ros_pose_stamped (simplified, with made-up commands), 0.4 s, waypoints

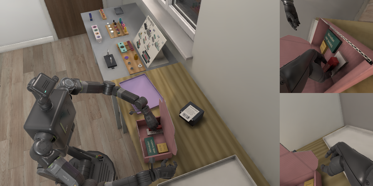R 703 -174 1084, 22 81 -55, 97 -26 0, 14, tips 15 26 124, 15 67 125, 7 43 74, -10 40 66, -22 39 59. L 610 138 938, 46 11 -88, -25 97 -1, 12, tips 15 -28 124, 15 -66 125, 6 -45 62, -10 -42 56, -22 -42 51. Base. Camera 590 -699 2304, -6 65 -76, 100 7 -2
right_pose: {position: {x: 0.7032, y: -0.1740, z: 1.0840}, orientation: {x: -0.697, y: -0.536, z: -0.378, w: 0.289}}
right_gripper: {position: 0.0139}
right_thumb: {thumb_x: 0.0153, thumb_y: 0.0264, thumb_z: 0.1244}
right_index: {index_x: 0.0151, index_y: 0.0672, index_z: 0.1251}
right_middle: {middle_x: 0.0065, middle_y: 0.0434, middle_z: 0.0741}
right_ring: {ring_x: -0.0098, ring_y: 0.0400, ring_z: 0.0660}
right_little: {little_x: -0.0215, little_y: 0.0390, little_z: 0.0594}
left_pose: {position: {x: 0.6104, y: 0.1380, z: 0.9378}, orientation: {x: -0.123, y: 0.962, z: 0.026, w: 0.242}}
left_gripper: {position: 0.0118}
left_thumb: {thumb_x: 0.0152, thumb_y: -0.0284, thumb_z: 0.1240}
left_index: {index_x: 0.0153, index_y: -0.0657, index_z: 0.1253}
left_middle: {middle_x: 0.0063, middle_y: -0.0447, middle_z: 0.0624}
left_ring: {ring_x: -0.0104, ring_y: -0.0424, ring_z: 0.0559}
left_little: {little_x: -0.0219, little_y: -0.0416, little_z: 0.0510}
base: {forward: 0.0000, left: 0.0000, turn_left: 0.000}

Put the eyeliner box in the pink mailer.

right_pose: {position: {x: 0.7027, y: -0.1733, z: 1.0844}, orientation: {x: -0.698, y: -0.535, z: -0.376, w: 0.292}}
right_gripper: {position: 0.0134}
right_thumb: {thumb_x: 0.0145, thumb_y: 0.0261, thumb_z: 0.1241}
right_index: {index_x: 0.0149, index_y: 0.0676, index_z: 0.1251}
right_middle: {middle_x: 0.0070, middle_y: 0.0435, middle_z: 0.0741}
right_ring: {ring_x: -0.0100, ring_y: 0.0403, ring_z: 0.0662}
right_little: {little_x: -0.0213, little_y: 0.0391, little_z: 0.0595}
left_pose: {position: {x: 0.6007, y: 0.1527, z: 1.0029}, orientation: {x: -0.172, y: 0.958, z: 0.011, w: 0.228}}
left_gripper: {position: 0.0229}
left_thumb: {thumb_x: 0.0152, thumb_y: -0.0201, thumb_z: 0.1239}
left_index: {index_x: 0.0153, index_y: -0.0733, index_z: 0.1253}
left_middle: {middle_x: 0.0063, middle_y: -0.0430, middle_z: 0.0707}
left_ring: {ring_x: -0.0104, ring_y: -0.0401, ring_z: 0.0620}
left_little: {little_x: -0.0216, little_y: -0.0397, little_z: 0.0562}
base: {forward: 0.0001, left: 0.0001, turn_left: 0.000}
